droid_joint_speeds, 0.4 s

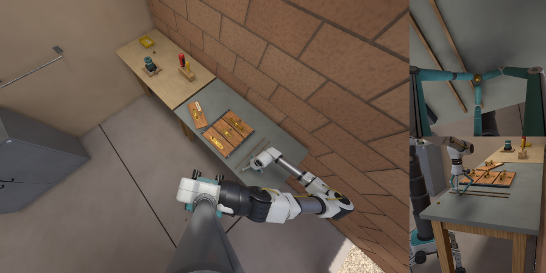R joints 35 79 -70 124 -119 68 45, 272 -312 -5, 0 0 -100, -100 -7 0, 23, tips 0 -18 167, 15 9 167, -16 9 168. Torso joints 465. Base. Camera 30 1 1124, 35 8 -93, 21 -98 -1

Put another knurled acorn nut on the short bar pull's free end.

[-0.02, -0.02, -0.01, -0.03, -0.03, -0.03, 0.00, 0.87, 0.000, 0.000, 0.000, 0.000, 0.000, 0.000, 0.000, 0.000, 0.000, 0.000, 0.000, 0.000, 0.000]
